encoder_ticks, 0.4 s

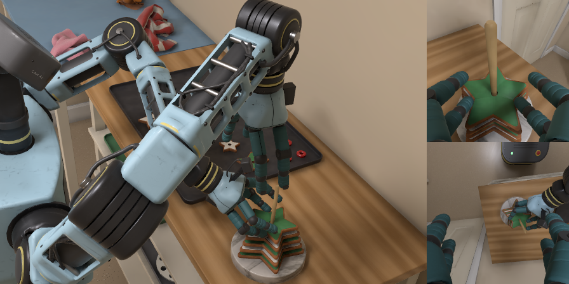R joints -17 145 50 75 140 -115 -60, 398 -259 370, 0 0 -100, 0 100 0, 112, tips 19 -66 131, 19 66 131, -19 66 131, -19 -66 131. L joints 117 2 -109 104 -132 53 5, 496 -167 115, 71 -46 -53, -54 -84 0, 71, tips 19 44 130, 19 -44 131, -19 -40 131, -19 30 131. Torso joints 553. Base. Camera 73 -852 912, 31 73 -61, 93 -37 4
1855,3698,2612,2900,3646,738,1365,112,19,-66,131,19,66,131,-19,66,131,-19,-66,131,3379,2076,803,3227,547,2650,2106,71,19,44,130,19,-44,131,-19,-40,131,-19,30,131,553,0,0,2048

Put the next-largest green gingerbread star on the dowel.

1855,3698,2612,2899,3646,738,1365,112,19,-66,131,19,66,131,-19,66,131,-19,-66,131,3379,2075,803,3226,547,2651,2106,74,19,47,131,19,-46,131,-19,-43,131,-19,32,132,553,0,0,2048
